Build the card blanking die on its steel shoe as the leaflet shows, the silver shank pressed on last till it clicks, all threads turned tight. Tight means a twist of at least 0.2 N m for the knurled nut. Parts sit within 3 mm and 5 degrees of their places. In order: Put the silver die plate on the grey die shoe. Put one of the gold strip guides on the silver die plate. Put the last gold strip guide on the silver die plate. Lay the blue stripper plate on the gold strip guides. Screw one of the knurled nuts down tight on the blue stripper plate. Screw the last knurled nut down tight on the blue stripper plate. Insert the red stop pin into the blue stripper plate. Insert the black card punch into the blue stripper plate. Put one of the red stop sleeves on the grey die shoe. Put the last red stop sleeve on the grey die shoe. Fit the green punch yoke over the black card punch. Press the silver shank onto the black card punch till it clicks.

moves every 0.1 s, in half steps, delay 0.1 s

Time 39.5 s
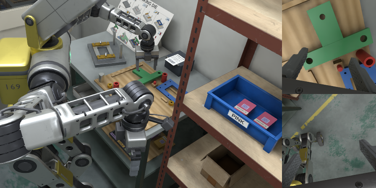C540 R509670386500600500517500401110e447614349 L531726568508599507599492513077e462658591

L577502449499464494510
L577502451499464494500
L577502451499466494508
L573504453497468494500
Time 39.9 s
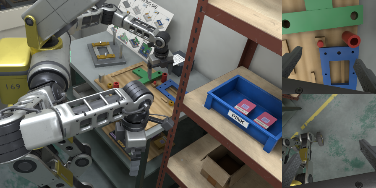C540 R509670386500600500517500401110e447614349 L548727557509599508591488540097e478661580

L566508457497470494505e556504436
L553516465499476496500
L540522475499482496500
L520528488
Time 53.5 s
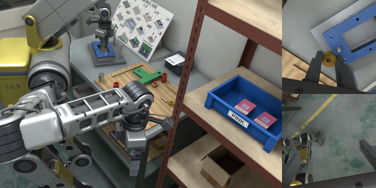C540 R509670386500600500517500401110e447615349 L472722605500600500539500592024e404648594

L479494591502466500500
L479494591502466500500
L480496586500466500500
L483500580500468500500
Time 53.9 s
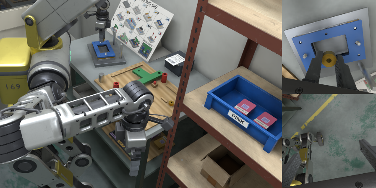C540 R509670386500600500517500401110e447615349 L467721625501600500513500599024e404647594

L485508569502474502500
L489516553502480502500
L493522532500488500500
L496524513500494500500
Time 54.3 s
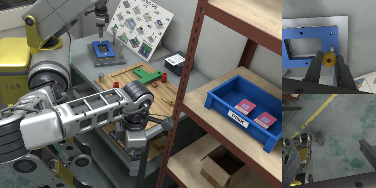C540 R509670386500600500517500401110e447615349 L465723638500600500495500600024e409648596

L498518502
hold
hold
L500500500
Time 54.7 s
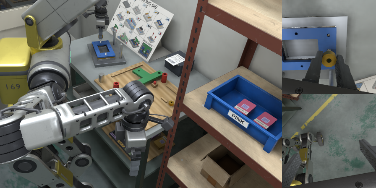C540 R509670386500600500517500401110e447615349 L464726639500600500493500600024e411649597

hold
L500504500
L502512500
L502518500
L500516502
L500514502
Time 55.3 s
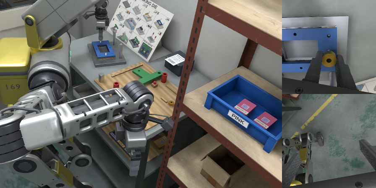C540 R509670386500600500517500401110e447615349 L465728639500600500493500600024e412649597

L500512500
L500512500
L500512500
L500510498
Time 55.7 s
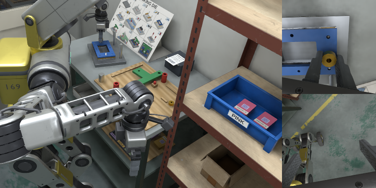C540 R509670386500600500517500401110e447615349 L464731639500600500493500600024e413649597

hold
hold
L500506500500544500500
L500506500500586500500
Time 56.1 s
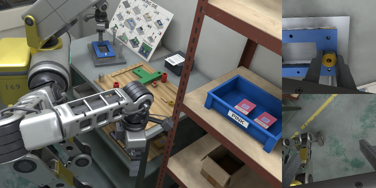C540 R509670386500600500517500401110e447614349 L464732639500600500497500600024e413649597

L500506500500604500500e498506500
L500506500500606500500
L500506500500606500500
L500506500500606500500
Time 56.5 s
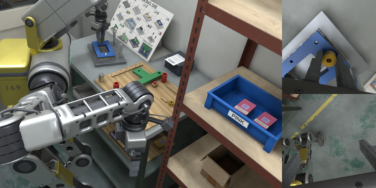C540 R509670386500600500517500401110e447615349 L464732639500600500567500575024e413650597

L500506500500606500500
L500506500500606500500
L500506500500606500500
L500506500500606500500
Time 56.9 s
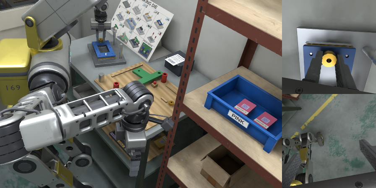C540 R509670386500600500517500401110e447615349 L464732639500600500600500506024e413650597

L500506500500606500500
L500506500500606500500
Re500500498 L500506500500606500500e498506500
L500506500500606500500
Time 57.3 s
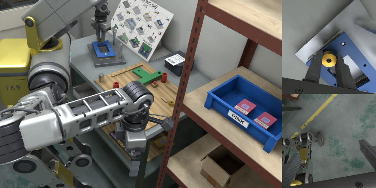C540 R509670386500600500517500401110e447615349 L464732639500600500575500434024e413650597

L500506500500606500500
L500506500500606500500
L500506500500606500500
L500506500500606500500
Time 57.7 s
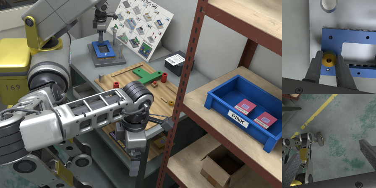C540 R509670386500600500517500401110e447615349 L464732639500600500507500400024e413650597

L500506500500606500500
L500506500500604500500
L500506500500606500500
L500506500500606500500
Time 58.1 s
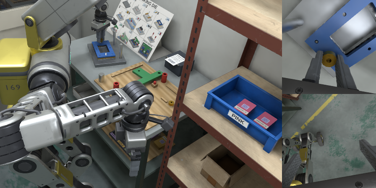C540 R509670386500600500517500401110e447615349 L464732639500600500428500431024e413650597

L500506500500606500500
Re500500498 L500506500500606500500e498506498
Re498492502 L500506500500606500500
L500504500500606500500
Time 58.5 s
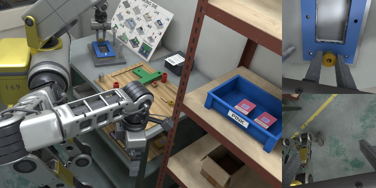C540 R509670386500600500517500401110e447615349 L464732639500600500400500492024e413650597

L500504500502606500500
L500504500502598500500
L500504500500562500500
L500504500500524500500
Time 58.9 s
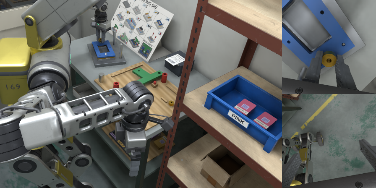C540 R509670386500600500517500401110e447614349 L464732639500600500421500561024e412650597

hold
hold
L500504500500498500511
L500504500500490500500
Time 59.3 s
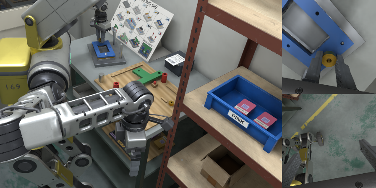C540 R509670386500600500517500401110e447614349 L464732639500600500422500563024e412650597

L500504500500454500500
L500502500500414500500
L500500500500396500500
L502500500500394500500
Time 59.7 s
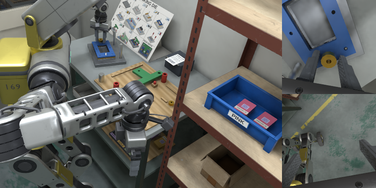C540 R509670386500600500517500401110e447614349 L464733639500600500401500514035e413650597

L500500500500394500500
L500500500500394498500e496504501
L500500500500394500500
L500500500500394500500
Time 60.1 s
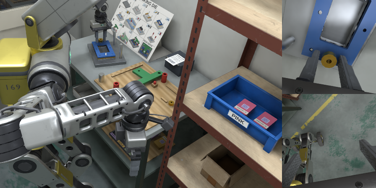C540 R509670386500600500517500401110e447614349 L464733639500600500415501448035e413650597

L500500500500392500500
L500500500500392500500
L500500500500394500500
L500500500500394500500
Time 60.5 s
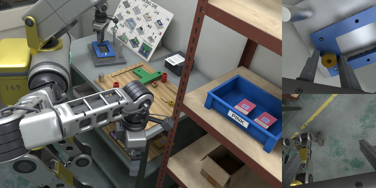C540 R509670386500600500517500401110e447615350 L464733639500600500479500402035e413650597

L500500500500394498500
L500500500500394500500
Re500500498 L500500500500394500500e498506500
L500500500500394500500
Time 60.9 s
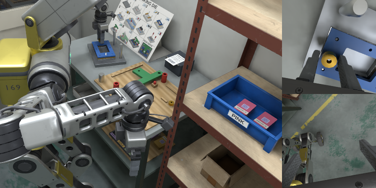C540 R509670386500600500517500401110e447615350 L464733639500600500555500416035e413650597

L500500500500392498500
L498502498500392500500
L500500500500394500500
L502500500500394500500
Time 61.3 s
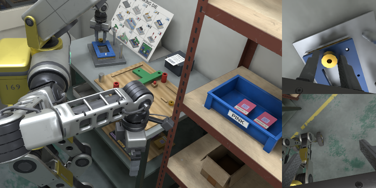C540 R509670386500600500517500401110e447615349 L464733639500600500598500481035e412650597

L502500500500394500500
L502500500500394498500
L498500500500394498500
L498500500500392500500
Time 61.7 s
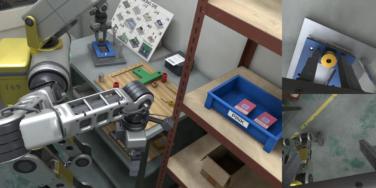C540 R509670386500600500517500401110e447615349 L465733639500600500582500557035e413650597

L500500500500392500500
L500500500500400500500
Re500500498 L500500500500438500500e498506498
L500500500500476500465
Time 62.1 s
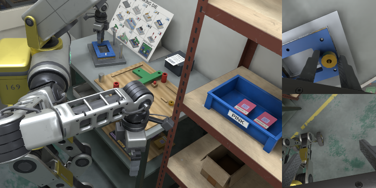C540 R509670386500600500517500401110e447615349 L464733639500600500522500598035e413649597

hold
L498500500500506500500
L500500500500544500500
L500500500500584500500
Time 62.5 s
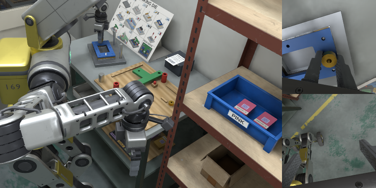C540 R509670386500600500517500401110e447615349 L465733639500600500523500597026e413650597

L500500500500604500500
L500500500500606500500
L500500500500608500500
L500500500500608500500
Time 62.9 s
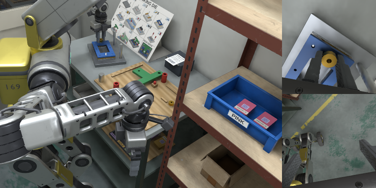C540 R509670386500600500517500401110e447615349 L465733639500600500583500555026e413650597

L500500500500608500500
L500500500500608500500
L500500500500608500500
L500500500502606500500
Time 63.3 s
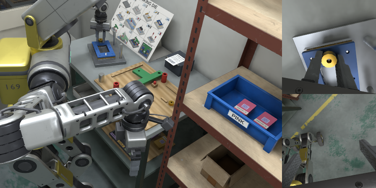C540 R509670386500600500517500401110e447615349 L464733639500600500597500478026e413650597

Re500500500 L500500500502606500500e496506499
L500500500500608500500
L500500500500608502500
L500500500500608502500
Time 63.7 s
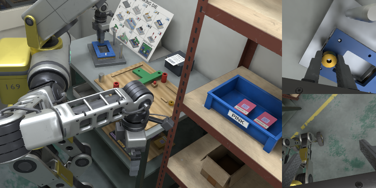C540 R509670386500600500517500401110e447615349 L464733639500600500552500414026e412650597

L502500500500608500500
L502500500500608500500
L502500500500608500500
L502500500500608500500
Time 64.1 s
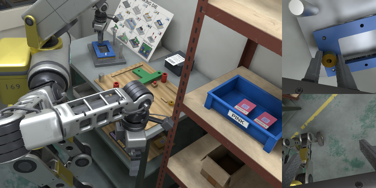C540 R509670386500600500517500401110e447615349 L464733639500600500474500403026e413650597

L502498500500608500500
L502498500500608500500
L502498498500608500500e496504501
L500498498500606500500
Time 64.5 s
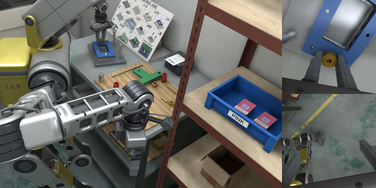C540 R509670386500600500517500401110e447615349 L464733639500600500412500452026e413650597

L500498498500606500500
L500498498500608500500
L500498498500608500500
L500498498500600500500
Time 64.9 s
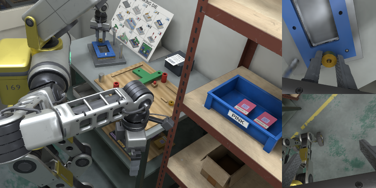C540 R509670386500600500517500401110e447615349 L464733639500600500405500530026e413650597

L500498498500564500500
hold
hold
hold
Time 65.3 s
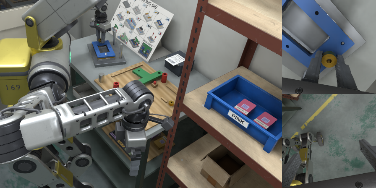C540 R509670386500600500517500401110e447615349 L465733639500600500423500564026e413650597

L500498498500498500510
L500498498500488500500
L500498498500452500500
L498500500500416500500
L498500502500400500500
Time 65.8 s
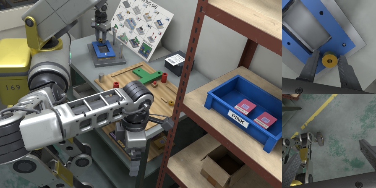C540 R509670386500600500517500401110e447615349 L465733639500600500414500551036e413650597

L500500500500396500500
L500500500500396500500
L500500500500396500500
L500500500500396500500
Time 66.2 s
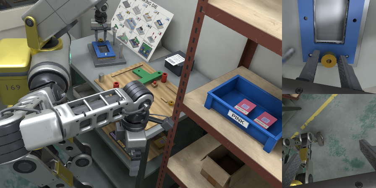C540 R509670386500600500517500401110e447615349 L464733639500600500405500468036e413650597

L500500500500396500500
L500500500500396500500
L500500500500396500500
L500500500500398500500
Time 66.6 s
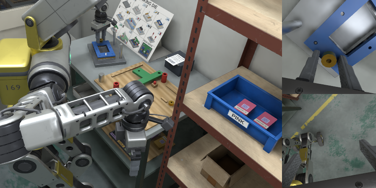C540 R509670386500600500517500401110e447615349 L464733639500600500456500410036e413649597

L500500500500398500500
L500500500500396498500e496504501
L500500500500396498500
L500500500500396500500
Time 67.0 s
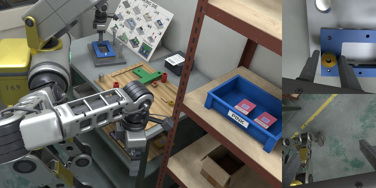C540 R509670386500600500517500401110e447615349 L465733639500600500521500402036e413649597

L500500500500396500500
L500500500500396500500
L500500500500396500500
L500500500500396500500
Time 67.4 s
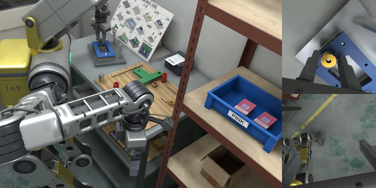C540 R509670386500600500517500401110e447615349 L465733639500600501584500446036e413649597

L500500500500396498500
L500500500500396498500
L500500500500396500500
L500500500500396500500
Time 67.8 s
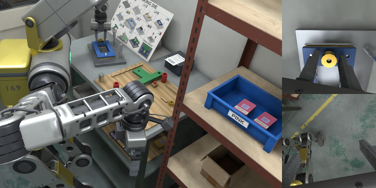C540 R509670386500600500517500401110e447615349 L464733639500600501598500520036e413649597

Re500500498 L500500500500404500500e498506500
L500500500500438500500
L502500500500476498464
L498502500500494500500
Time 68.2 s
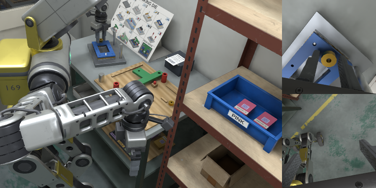C540 R509670386500600500517500401110e447615349 L465732639500600500566500575036e413650597

L500500500500506500500
L500500500500544500500
L500500500500582500500
L500500500500600500500
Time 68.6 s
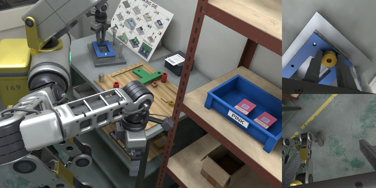C540 R509670386500600500517500401110e447615349 L465733639500600500573500568026e413650597

L500500500500604500500
L500500500500606500500
L500500500500606500500
L500500500500604500500
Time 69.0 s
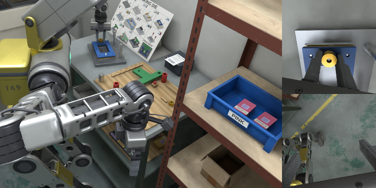C540 R509670386500600500517500401110e447615349 L464733639500600500599500488026e413649597

L500500500500604500500
L500500500500604500500
L500500500500606500500
L500500500502606500500
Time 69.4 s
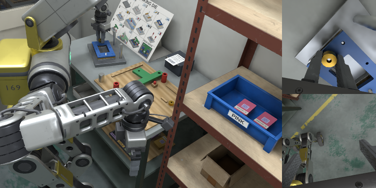C540 R509670386500600500517500401110e447615349 L464733639500600500562500422026e413649597

L502500500502604500500
Re500498500 L502500500500604500500e498508500
L502500500500606500500
L502498500500606500500
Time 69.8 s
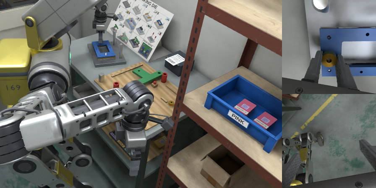C540 R509670386500600500517500401110e447615349 L464733639500600500498500400026e413650597

L502498500500604500500
L502498500500604500500
L502498498500606500500
L502498498502606500500
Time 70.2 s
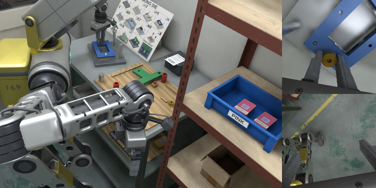C540 R509670386500600500517500401110e447615349 L464733639500600500428500430026e413650597

L502498498502604500500
L500498498500604500500
L500498498500606500500
L500498498500606500500
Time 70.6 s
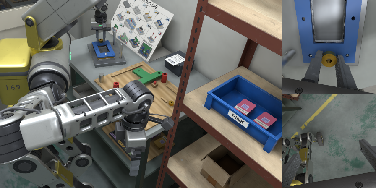C540 R509670386500600500517500401110e447615349 L464733640500600500401500512026e413650597

L500498498500598500500
L500498498500562500500
hold
hold
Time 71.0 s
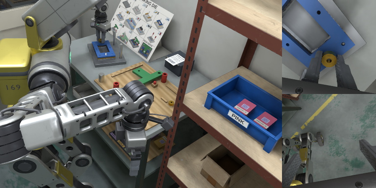C540 R509670386500600500517500401110e447615349 L465733639501600500422500562026e413649597

hold
L500498498500498500510
L500498498500488500500
L498498500500452500500
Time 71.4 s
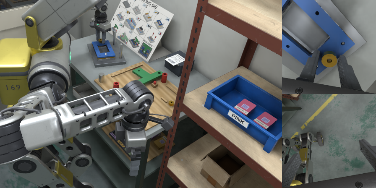C540 R509670386500600500517500401110e447615349 L465733639501600500422500563036e413649597

L498500500500416502500
L500500500500400500500e500504502
L500500500500396500500
L498500500500396500500
